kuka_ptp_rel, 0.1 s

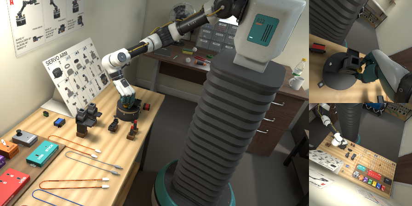R joints -2 50 78 88 -86 -101, 298 -449 96, 0 1 -100, 5 100 1, 13, tips 17 28 125, 15 66 126, 7 45 69, -10 41 61, -21 40 56. Torso joints 450. Base. Camera 1099 76 758, -76 -35 -55, -51 84 17

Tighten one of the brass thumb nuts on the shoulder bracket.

GRIP(15.1)
SET_thumb({thumb_x -5.5, thumb_y 1.1, thumb_z 0.0})
SET_index({index_x 5.2, index_y -0.9, index_z 0.0})
